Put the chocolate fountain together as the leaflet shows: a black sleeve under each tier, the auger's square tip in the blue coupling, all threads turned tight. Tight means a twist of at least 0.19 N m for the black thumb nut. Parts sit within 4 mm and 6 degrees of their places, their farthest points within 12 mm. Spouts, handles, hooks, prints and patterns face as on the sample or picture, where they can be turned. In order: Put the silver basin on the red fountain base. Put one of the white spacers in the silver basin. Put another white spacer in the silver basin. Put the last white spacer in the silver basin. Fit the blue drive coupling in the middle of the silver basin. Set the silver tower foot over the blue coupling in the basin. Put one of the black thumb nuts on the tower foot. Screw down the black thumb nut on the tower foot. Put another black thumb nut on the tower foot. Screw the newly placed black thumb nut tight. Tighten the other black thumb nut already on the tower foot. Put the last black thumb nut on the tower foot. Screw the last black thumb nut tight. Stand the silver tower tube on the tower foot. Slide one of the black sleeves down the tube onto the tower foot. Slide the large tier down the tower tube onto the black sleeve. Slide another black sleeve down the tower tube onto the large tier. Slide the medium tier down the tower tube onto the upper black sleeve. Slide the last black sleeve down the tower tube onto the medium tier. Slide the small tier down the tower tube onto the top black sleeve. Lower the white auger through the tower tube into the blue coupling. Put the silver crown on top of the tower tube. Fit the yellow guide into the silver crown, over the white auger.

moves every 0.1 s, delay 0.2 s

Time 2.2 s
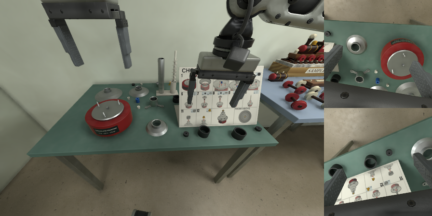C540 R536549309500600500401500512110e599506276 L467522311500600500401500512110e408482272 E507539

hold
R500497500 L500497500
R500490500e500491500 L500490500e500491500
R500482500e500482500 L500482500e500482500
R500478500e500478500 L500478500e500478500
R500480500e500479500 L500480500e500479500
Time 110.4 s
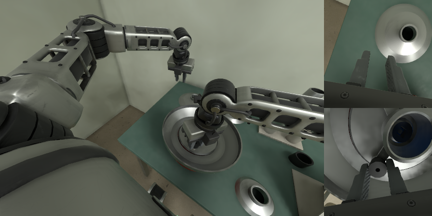C545 R530593291500600500598500520027e593534256 L526578376514594531591500458027e451521334 E535545

R501500503500557500500
R501500503500558500500
R501500503501558499500
R501500502500558499500
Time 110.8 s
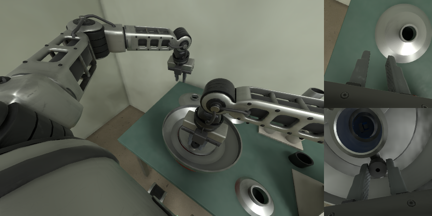C545 R530593291500600499581500441027e593535256 L526578376514594531591500458027e451521334 E535545

R502500502500558499500
R502500502500555500500
R502500502500536500500
R502500502500515500500
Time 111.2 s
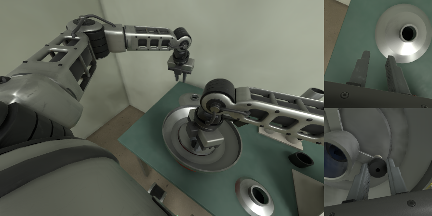C545 R530593291500600500510500400027e593536256 L526578376515594531591500458027e451521334 E535545

hold
hold
R502500501500501499510 L500500500500500500513
R502500501500501499507
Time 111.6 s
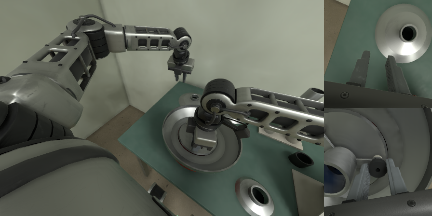C545 R530593291499600500478500402027e593537256 L526578376515594531591500458027e451521334 E535545

L499501501
R500493501 L492503505
R500484500 L483506509501499500500
R500473500 L470510515502499499500
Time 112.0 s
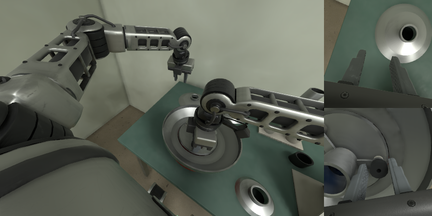C545 R531593292500600500477500403034e593537256 L526578376515594531591500458040e450521333 E535545

R500467500 L460513521503498498500
R499471500 L453515525503498499500
R499479500 L451516526503498499500
R500488500 L451516526503498499500
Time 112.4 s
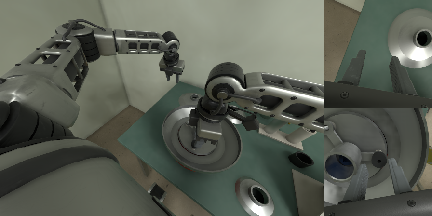C545 R531582292500600500477500403034e593531256 L514582383515593534591500460040e441524332 E535545

L450516526504498498500e473506491
L450516526504498498500
L450516525503498499500
L450517526503498499500
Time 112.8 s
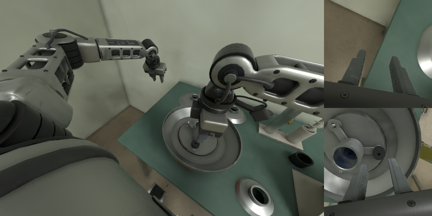C545 R530576292500600500477500403034e593528256 L493589394516591538593500462040e428528329 E535545

L451516526503498499500
L452515525503498499500
L455514523504498499500
L465511518
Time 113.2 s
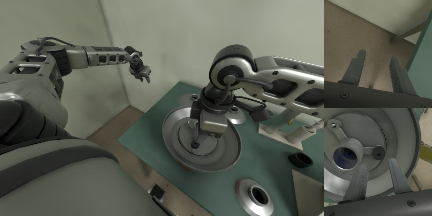C545 R530577292500600500477500403034e593528256 L471597405516589543594500465040e420532325 E535545

L476507513502499499500
L489503507
hold
L500500500
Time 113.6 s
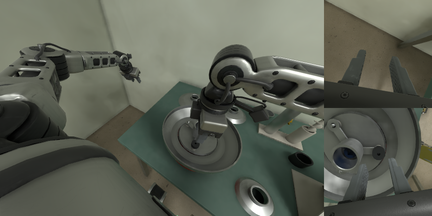C545 R530577292500600500477500403034e593528256 L456601413517587547594500467040e418534324 E535545

hold
hold
B500500495
B500500485
B500500472
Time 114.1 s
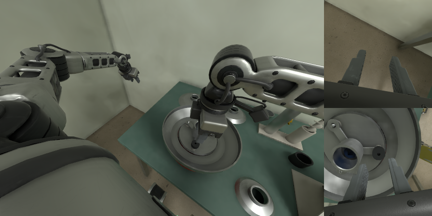C545 R530577292500600500477500403034e593528256 L455602413517587547594500467040e418535323 E535545

R501500500 L502500500 B500500461
L502500500 B500500451
B500500443
L501500500 B500500435
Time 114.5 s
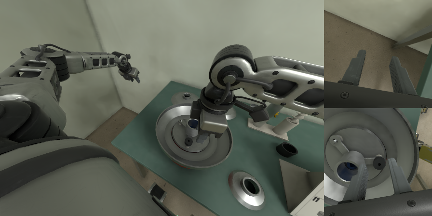C545 R531577292500600500477500403034e592528258 L455602413517587547594499467040e416535322 E535545

B500500429
R501500499 B500500424
L500500500 B500500422
B500500421
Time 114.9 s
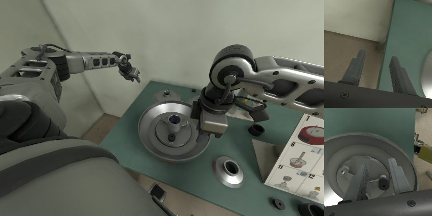C545 R531577292500600500477500403034e592528259 L455602413517587547594500467040e415535321 E535545

B500500423
B500500426
B500500431
B500500437
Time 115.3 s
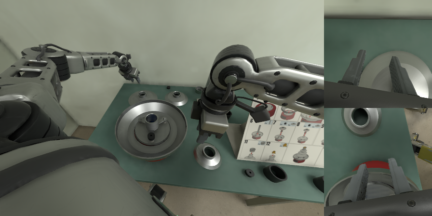C545 R531577291500600500477500403034e592529258 L455602413517587547594500467040e416535322 E535545

B500500445
B500500455
R499500501 L499500500 B500500466
L498500500 B500500477
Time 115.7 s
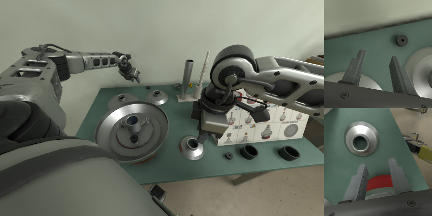C545 R531577291500600500477500403034e592529257 L455602413517587547594500467040e417535322 E535545

B500500489
L498500500
hold
hold
